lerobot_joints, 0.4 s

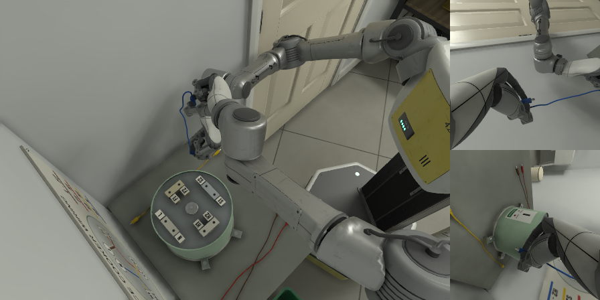R joints 35 42 -25 107 72 -63 -93, 709 -173 899, 77 20 -60, -39 90 -20, 0, tips 18 42 122, 19 61 123, 7 47 71, -11 45 63. L joints 112 40 -105 90 5 11 39, 684 -169 1183, 73 -44 -52, 52 86 0, 0, tips 18 -39 121, 19 -62 124, 7 -49 68, -11 -47 60. Torso joints 679. Base. Camera 682 291 1820, -7 -44 -90, -98 21 -2
{"right_j1.pos": 35.0, "right_j2.pos": 41.7, "right_j3.pos": -24.6, "right_j4.pos": 107.3, "right_j5.pos": 72.4, "right_j6.pos": -63.4, "right_j7.pos": -92.6, "right_grip.pos": 0, "right_thumb_x.pos": 18.3, "right_thumb_y.pos": 41.9, "right_thumb_z.pos": 122.0, "right_index_x.pos": 19.3, "right_index_y.pos": 61.4, "right_index_z.pos": 123.1, "right_middle_x.pos": 7.1, "right_middle_y.pos": 46.8, "right_middle_z.pos": 71.4, "right_ring_x.pos": -10.7, "right_ring_y.pos": 44.7, "right_ring_z.pos": 63.0, "left_j1.pos": 111.9, "left_j2.pos": 39.7, "left_j3.pos": -104.7, "left_j4.pos": 89.7, "left_j5.pos": 5.1, "left_j6.pos": 10.6, "left_j7.pos": 39.1, "left_grip.pos": 0, "left_thumb_x.pos": 17.8, "left_thumb_y.pos": -38.5, "left_thumb_z.pos": 121.4, "left_index_x.pos": 18.9, "left_index_y.pos": -61.5, "left_index_z.pos": 123.7, "left_middle_x.pos": 7.4, "left_middle_y.pos": -48.7, "left_middle_z.pos": 67.6, "left_ring_x.pos": -11.1, "left_ring_y.pos": -46.7, "left_ring_z.pos": 60.2, "t1.pos": 679.2, "forward.pos": 0.0, "left.pos": 0.0, "turn_left.pos": 0.0}

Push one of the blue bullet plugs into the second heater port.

{"right_j1.pos": 36.9, "right_j2.pos": 41.1, "right_j3.pos": -24.5, "right_j4.pos": 106.1, "right_j5.pos": 75.3, "right_j6.pos": -64.0, "right_j7.pos": -94.5, "right_grip.pos": 0, "right_thumb_x.pos": 22.9, "right_thumb_y.pos": 76.0, "right_thumb_z.pos": 100.1, "right_index_x.pos": 27.1, "right_index_y.pos": 27.8, "right_index_z.pos": 96.5, "right_middle_x.pos": 7.1, "right_middle_y.pos": 47.3, "right_middle_z.pos": 68.4, "right_ring_x.pos": -10.7, "right_ring_y.pos": 45.3, "right_ring_z.pos": 61.0, "left_j1.pos": 110.8, "left_j2.pos": 42.2, "left_j3.pos": -104.4, "left_j4.pos": 92.4, "left_j5.pos": 4.1, "left_j6.pos": 10.0, "left_j7.pos": 38.6, "left_grip.pos": 0, "left_thumb_x.pos": 14.7, "left_thumb_y.pos": -45.5, "left_thumb_z.pos": 119.7, "left_index_x.pos": 19.9, "left_index_y.pos": -54.7, "left_index_z.pos": 120.8, "left_middle_x.pos": 7.4, "left_middle_y.pos": -48.2, "left_middle_z.pos": 68.3, "left_ring_x.pos": -11.1, "left_ring_y.pos": -46.3, "left_ring_z.pos": 59.8, "t1.pos": 679.3, "forward.pos": 0.1, "left.pos": -0.1, "turn_left.pos": 0.0}
